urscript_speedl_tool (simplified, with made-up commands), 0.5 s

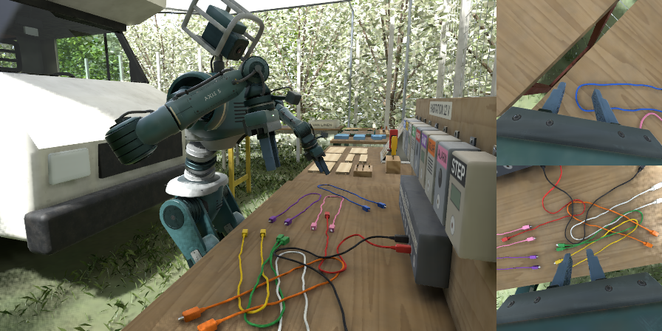R 54 138 761, 20 98 -7, -34 0 -94, 28. L 330 300 1469, 48 87 8, 18 -1 -98, 50. Base. Camera 368, 0 18 98, 100 2 0

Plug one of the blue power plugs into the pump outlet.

right: speedl(in_tool([0.000, 0.000, 0.000, 0.00, 0.00, 0.00]), a=5)
right: rq_move(191)
left: speedl(in_tool([0.012, 0.093, -0.017, -0.16, 0.00, 0.29]), a=5)
left: rq_move(189)
set_base([0.000, 0.000, 0.000])
